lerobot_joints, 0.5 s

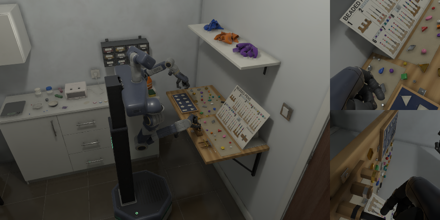R joints 64 -22 -59 129 32 -71 -120, 441 -82 955, 87 -3 -50, 6 100 3, 7, tips 15 31 124, 15 63 125, 7 43 74, -10 41 66, -22 40 59. L joints 73 77 -62 112 84 -84 4, 442 260 1064, 0 0 -100, -87 50 0, 13, tips 17 -27 107, 17 -67 108, 6 -43 74, -10 -40 66, -21 -39 59. Torso joints 574. Base. Camera -193 -1367 2062, 24 79 -57, 96 -29 0
{"right_j1.pos": 64.2, "right_j2.pos": -21.8, "right_j3.pos": -59.0, "right_j4.pos": 129.2, "right_j5.pos": 32.3, "right_j6.pos": -71.5, "right_j7.pos": -120.2, "right_grip.pos": 7, "right_thumb_x.pos": 14.8, "right_thumb_y.pos": 31.4, "right_thumb_z.pos": 123.6, "right_index_x.pos": 15.5, "right_index_y.pos": 62.8, "right_index_z.pos": 124.8, "right_middle_x.pos": 6.5, "right_middle_y.pos": 43.1, "right_middle_z.pos": 74.0, "right_ring_x.pos": -9.9, "right_ring_y.pos": 40.6, "right_ring_z.pos": 65.7, "right_little_x.pos": -21.7, "right_little_y.pos": 39.5, "right_little_z.pos": 59.2, "left_j1.pos": 72.8, "left_j2.pos": 76.7, "left_j3.pos": -61.6, "left_j4.pos": 111.8, "left_j5.pos": 84.2, "left_j6.pos": -83.9, "left_j7.pos": 4.3, "left_grip.pos": 13, "left_thumb_x.pos": 16.9, "left_thumb_y.pos": -27.5, "left_thumb_z.pos": 106.8, "left_index_x.pos": 17.2, "left_index_y.pos": -66.7, "left_index_z.pos": 108.2, "left_middle_x.pos": 6.2, "left_middle_y.pos": -43.3, "left_middle_z.pos": 74.5, "left_ring_x.pos": -10.1, "left_ring_y.pos": -39.9, "left_ring_z.pos": 66.3, "left_little_x.pos": -21.4, "left_little_y.pos": -39.2, "left_little_z.pos": 59.1, "t1.pos": 573.7, "forward.pos": 0.0, "left.pos": 0.0, "turn_left.pos": 0.0}

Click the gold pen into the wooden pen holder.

{"right_j1.pos": 68.2, "right_j2.pos": -25.7, "right_j3.pos": -53.4, "right_j4.pos": 133.4, "right_j5.pos": 36.5, "right_j6.pos": -78.2, "right_j7.pos": -112.8, "right_grip.pos": 7, "right_thumb_x.pos": 15.4, "right_thumb_y.pos": 30.1, "right_thumb_z.pos": 124.2, "right_index_x.pos": 15.4, "right_index_y.pos": 63.2, "right_index_z.pos": 125.6, "right_middle_x.pos": 6.6, "right_middle_y.pos": 43.6, "right_middle_z.pos": 74.1, "right_ring_x.pos": -9.8, "right_ring_y.pos": 40.0, "right_ring_z.pos": 66.0, "right_little_x.pos": -21.0, "right_little_y.pos": 39.5, "right_little_z.pos": 59.5, "left_j1.pos": 72.8, "left_j2.pos": 76.6, "left_j3.pos": -61.7, "left_j4.pos": 111.8, "left_j5.pos": 84.1, "left_j6.pos": -83.9, "left_j7.pos": 4.3, "left_grip.pos": 13, "left_thumb_x.pos": 17.0, "left_thumb_y.pos": -27.4, "left_thumb_z.pos": 106.8, "left_index_x.pos": 16.8, "left_index_y.pos": -66.8, "left_index_z.pos": 108.2, "left_middle_x.pos": 6.2, "left_middle_y.pos": -43.4, "left_middle_z.pos": 74.6, "left_ring_x.pos": -10.1, "left_ring_y.pos": -40.0, "left_ring_z.pos": 66.4, "left_little_x.pos": -20.9, "left_little_y.pos": -39.2, "left_little_z.pos": 59.8, "t1.pos": 574.2, "forward.pos": -0.1, "left.pos": 0.0, "turn_left.pos": 0.0}
